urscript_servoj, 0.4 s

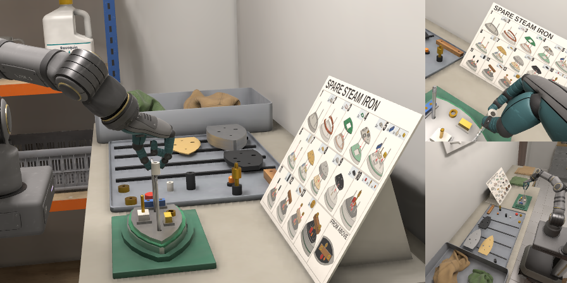R joints 88 51 52 60 3 72 -46, 408 -370 162, 1 36 -93, 100 0 1, 3, tips 13 28 104, 13 48 105, 6 37 53. Torso joints 464. Base. Camera 355 -1471 467, 13 96 -24, 99 -15 -4
servoj([1.5371, 0.8864, 0.9121, 1.0445, 0.0602, 1.2653, -0.8084])
rq_move(247)
set_thumb([0.013, 0.028, 0.104])
set_index([0.013, 0.048, 0.105])
set_middle([0.006, 0.037, 0.053])
set_torso([0.464])
set_base([0.000, 0.000, 0.0000])

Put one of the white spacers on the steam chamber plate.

servoj([1.5454, 0.8955, 0.9078, 1.0770, 0.0602, 1.2330, -0.8255])
rq_move(255)
set_thumb([0.014, 0.037, 0.101])
set_index([0.015, 0.039, 0.102])
